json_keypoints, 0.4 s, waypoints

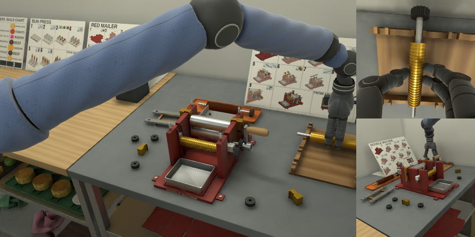R 406 -1174 47, 0 0 -100, -84 54 0, 25, tips 0 -23 175, 15 24 177, -15 24 177. Base. Camera -506 -666 760, 85 -1 -52, -7 -99 -11
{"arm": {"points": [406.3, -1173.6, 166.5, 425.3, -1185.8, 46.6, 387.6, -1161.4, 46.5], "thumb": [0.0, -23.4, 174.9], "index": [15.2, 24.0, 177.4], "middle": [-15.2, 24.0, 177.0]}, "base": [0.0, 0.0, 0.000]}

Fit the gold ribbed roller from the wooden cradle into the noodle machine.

{"arm": {"points": [407.8, -1149.7, 239.9, 420.7, -1157.9, 119.9, 395.4, -1141.6, 119.9], "thumb": [0.0, 4.5, 162.0], "index": [15.2, 0.1, 168.4], "middle": [-15.2, 0.4, 168.1]}}
